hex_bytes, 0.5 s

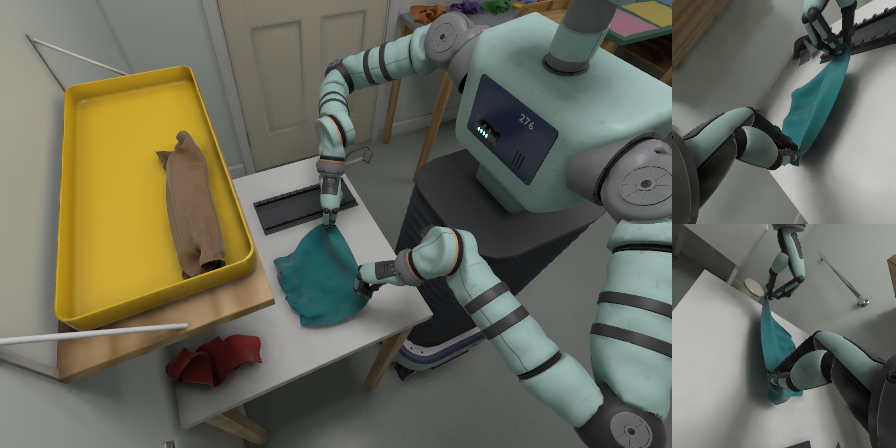R 7 623 466, -2 100 -9, -14 -9 -99, 0, tips 12 33 105, 14 45 106, 3 44 106. L 82 623 300, -9 100 0, 100 9 -1, 0, tips 12 -32 105, 18 -40 105, 3 -40 104. Base. Camera 709, 2 80 59, 100 -3 0

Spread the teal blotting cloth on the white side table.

A0A69D902896808803FFF800800800800800800800800800903A4C8F67787F67FCFFF800800800800800800800800800800800800
